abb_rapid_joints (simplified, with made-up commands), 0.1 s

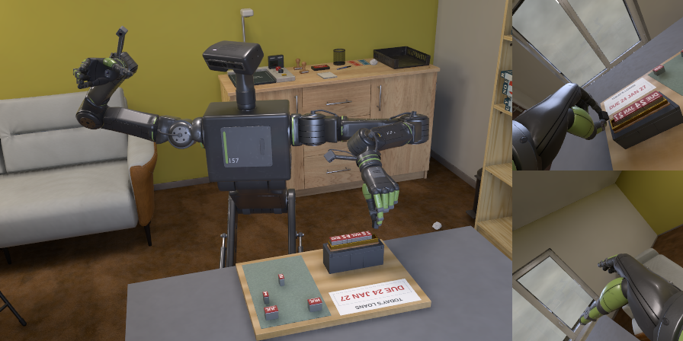R joints 16 102 45 125 67 -62 131, 380 -315 526, 83 55 -2, 54 -81 22, 96, tips 15 -12 123, 21 106 124, 4 106 125, -13 107 122, -28 104 102. L joints 102 82 -90 125 49 -69 65, 489 369 140, 34 6 -94, -90 -25 -34, 6, tips 15 -31 124, 16 -60 124, 7 -45 63, -10 -43 56, -22 -41 51. Torso joints 292. Base. Camera 1630 185 820, -90 -9 -42, -7 100 -6
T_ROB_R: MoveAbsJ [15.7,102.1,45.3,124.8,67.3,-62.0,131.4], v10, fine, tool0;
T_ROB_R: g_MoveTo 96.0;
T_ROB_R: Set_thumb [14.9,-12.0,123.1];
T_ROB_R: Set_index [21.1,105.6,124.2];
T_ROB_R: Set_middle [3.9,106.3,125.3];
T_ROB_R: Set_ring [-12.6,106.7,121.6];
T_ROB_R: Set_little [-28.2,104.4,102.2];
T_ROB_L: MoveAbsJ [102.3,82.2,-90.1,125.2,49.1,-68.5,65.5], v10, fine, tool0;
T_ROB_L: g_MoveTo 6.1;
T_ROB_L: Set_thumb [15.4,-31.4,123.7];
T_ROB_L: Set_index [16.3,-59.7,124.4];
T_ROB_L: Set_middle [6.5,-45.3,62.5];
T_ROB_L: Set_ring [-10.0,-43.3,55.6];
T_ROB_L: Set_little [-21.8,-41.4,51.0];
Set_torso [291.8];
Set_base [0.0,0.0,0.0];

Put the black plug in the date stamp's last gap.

T_ROB_L: MoveAbsJ [101.8,82.0,-90.2,125.1,48.6,-68.7,66.7], v20, fine, tool0;
T_ROB_L: g_MoveTo 0.0;
T_ROB_L: Set_thumb [16.1,-40.6,121.1];
T_ROB_L: Set_index [17.6,-50.7,121.3];
T_ROB_L: Set_middle [6.5,-44.6,62.4];
T_ROB_L: Set_ring [-10.2,-43.6,55.3];
T_ROB_L: Set_little [-21.4,-41.4,51.0];
Set_base [-0.1,0.0,0.0];
